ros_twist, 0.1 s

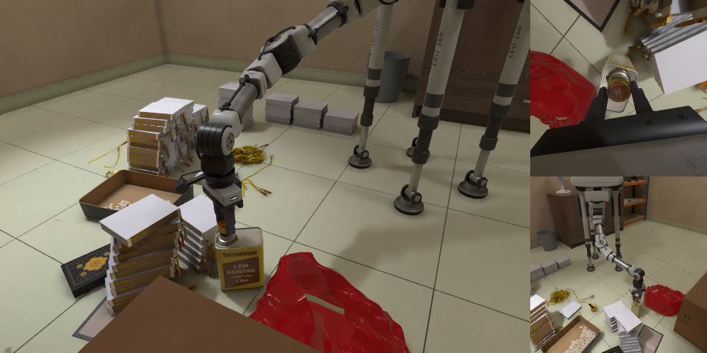R 783 317 202, -1 0 -100, 31 -95 0, 39. Camera 859 970 720, -23 -83 -51, -96 28 -2

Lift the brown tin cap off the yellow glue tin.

twist: {linear: {x: -0.036, y: -0.020, z: 0.016}, angular: {x: 0.00, y: 0.00, z: -0.05}}
gripper: {position: 0.028}
